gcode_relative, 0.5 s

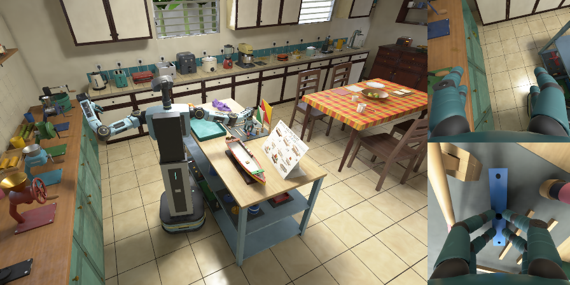R 276 -718 32, 1 0 -100, -61 79 0, 9, tips 19 -12 130, 19 13 130, -19 13 130, -19 -12 130. L 231 614 395, 62 10 -78, 8 -99 -7, 112, tips 19 66 131, 19 -66 131, -19 -66 131, -19 66 131. Base. Camera -1526 -152 1202, 81 -10 -57, -14 -99 -2

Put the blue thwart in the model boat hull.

T1 G91 G1 X-1.1 Y-0.1 Z36.4 A-1.4 B-0.3 C0.0 S0.0
T1 M100 (thumb) 0.0 7.1 -3.2
T1 M100 (index) 0.0 -11.3 -4.6
T1 M100 (middle) 0.0 -10.6 -4.8
T1 M100 (ring) 0.0 10.3 -5.5
T2 G91 G1 X0.3 Y-0.5 Z0.2
